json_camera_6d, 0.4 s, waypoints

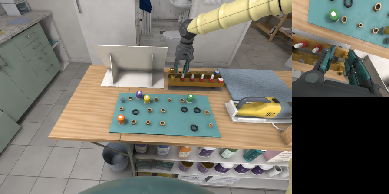R 199 -152 817, 0 69 72, -100 -3 3, 38. Base. Camera 622, 0 -70 -72
{"arm": {"position": [0.199, -0.152, 0.817], "rotation": [-0.043, 0.719, -0.693, -0.999, -0.029, 0.032], "gripper": 0.038}, "base": [0.000, 0.000, 0.000]}

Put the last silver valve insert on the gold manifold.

{"arm": {"position": [0.072, -0.098, 0.784], "rotation": [-0.043, 0.714, -0.699, -0.999, -0.031, 0.030], "gripper": 0.038}, "base": [0.000, 0.000, 0.000]}
